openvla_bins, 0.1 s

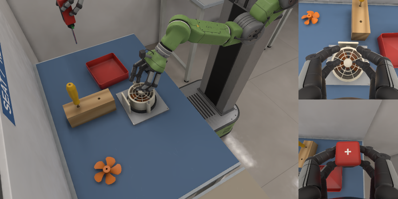R -334 -364 854, -60 74 32, -55 -66 51, 35, tips 18 -26 146, 18 25 146, -18 25 146, -18 -26 146. L -42 -60 837, -57 71 41, -48 -69 54, 36, tips 18 26 147, 18 -26 146, -18 -26 146, -18 26 146. Base. Camera 747, 1 -62 -79

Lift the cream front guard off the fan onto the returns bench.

128 128 128 128 128 128 41 128 128 128 128 128 128 128 128 128 128 128 128 128 130 131 128 128 128 73 128 127 128 128 129 128 128 129 128 128 127 128 128 128 128
